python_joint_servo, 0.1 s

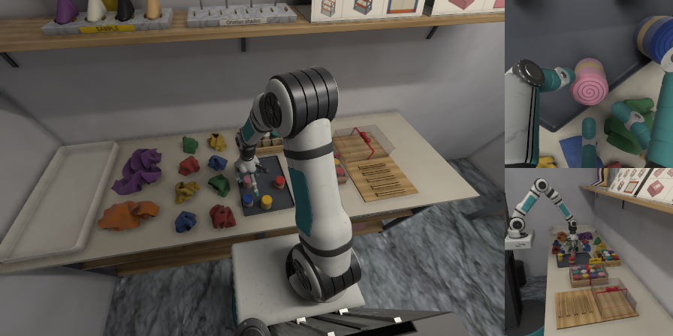R joints -14 31 116 0 33 -70, 518 117 94, 1 0 -100, 10 99 0, 57, tips 0 -37 146, 113 -37 129, 21 30 147, -21 29 146, -112 -37 129. Torso joints 737. Base. Camera 15 176 853, 58 -9 -81, -16 -99 0
arm.servo_j([-0.248, 0.547, 2.021, 0.000, 0.567, -1.219])
arm.gripper.move(0.057)
arm.move_thumb(0.000, -0.037, 0.146)
arm.move_index(0.113, -0.037, 0.129)
arm.move_middle(0.021, 0.030, 0.147)
arm.move_ring(-0.021, 0.029, 0.146)
arm.move_little(-0.112, -0.037, 0.129)
torso.move(0.737)
base.move(0.000, 0.000, 0.000)

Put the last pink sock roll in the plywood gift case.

arm.servo_j([-0.248, 0.555, 2.018, 0.001, 0.563, -1.217])
arm.gripper.move(0.058)
arm.move_index(0.112, -0.036, 0.130)
